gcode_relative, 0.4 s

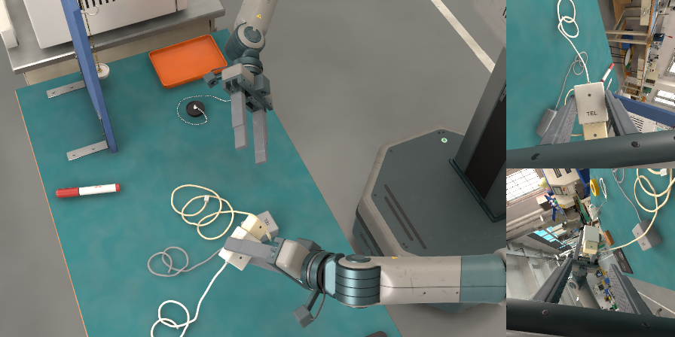R 728 68 174, 33 93 -13, -53 7 -84, 66. L 823 246 135, 49 -71 -50, 52 -22 82, 49. Camera 1038 789 1254, -23 -52 -82, -92 39 1

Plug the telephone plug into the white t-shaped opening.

T1 G91 G1 X0.0 Y-0.2 Z0.0
T2 G91 G1 X-8.0 Y-1.2 Z-12.3 A14.5 B2.5 C-4.0 S39.0
